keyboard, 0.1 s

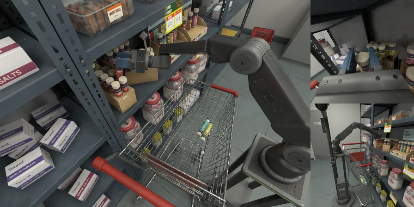R -165 368 531, -99 -15 -3, -5 9 99, 33. Camera 1505, -4 78 63, 100 5 0

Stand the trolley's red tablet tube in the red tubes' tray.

> a6 f4 s3 i1 l2 x2
